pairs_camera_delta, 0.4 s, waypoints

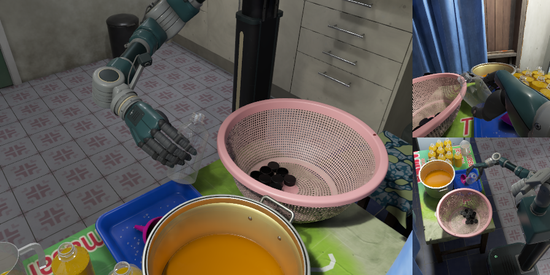R -43 17 765, 76 57 31, 18 28 -94, 59, tips 15 15 124, 20 91 127, 4 86 126, -12 85 122, -28 87 109. Camera 670, 0 -80 -60

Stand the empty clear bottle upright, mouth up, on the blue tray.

position x=-32 y=+56 z=+35 rotation rx=+11.5 ry=+18.6 rz=+0.2 grip=-15 thumb thumb_x=-1 thumb_y=+10 thumb_z=-1 index index_x=+0 index_y=+1 index_z=+0 middle middle_x=+1 middle_y=-11 middle_z=-1 ring ring_x=+0 ring_y=+1 ring_z=+0
